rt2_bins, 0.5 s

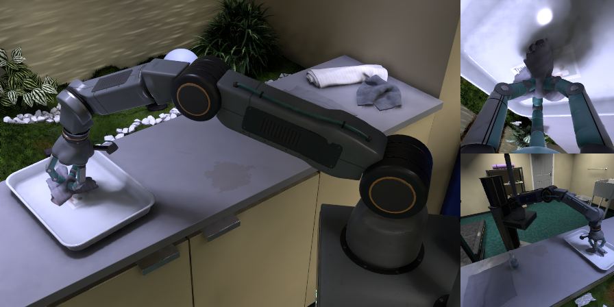R 799 -166 38, 30 -6 -95, 12 99 -3, 11, tips 0 -8 146, 11 10 145, -14 9 143. Camera 240 803 865, 13 -80 -58, -99 -15 -1

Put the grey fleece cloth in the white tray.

0 128 128 128 128 128 128 216 128 82 147 170 152 155 90 150 151
